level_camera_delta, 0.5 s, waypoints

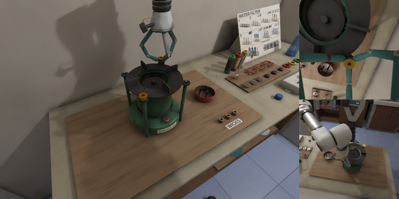R 33 320 535, 0 100 0, -23 0 97, 21, tips 0 -16 166, 15 9 166, -15 8 166. Camera 1322, -3 69 72, 100 5 0

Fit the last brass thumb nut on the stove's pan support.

R500500500500605500486t500510495i485491491m515491491
